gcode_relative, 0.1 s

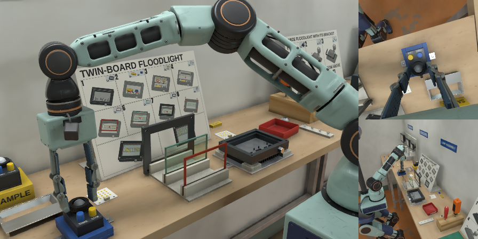R 395 468 80, -7 0 -100, 1 100 0, 49. Base. Camera -226 703 483, 73 -59 -35, -63 -77 0

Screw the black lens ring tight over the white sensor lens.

G91 G1 X-0.4 Y0.1 Z3.2 A0.1 B-1.1 C0.0 S48.7
